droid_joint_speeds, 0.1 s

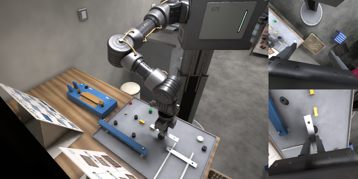R joints 78 40 -103 98 -70 -8 91, 477 -286 88, -5 4 -100, -83 56 7, 19. L joints 136 20 -87 140 -64 41 -140, 296 112 466, 0 0 -100, 0 100 0, 110. Torso joints 890. Camera 922 -393 714, -77 -5 -64, -5 100 -2

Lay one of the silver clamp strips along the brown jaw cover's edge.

[0.03, 0.71, -0.01, 0.21, 0.02, 0.22, -0.50, 1.00, 0.00, -0.03, 0.01, 0.00, 0.01, 0.00, 0.02, 0.00, 0.002]
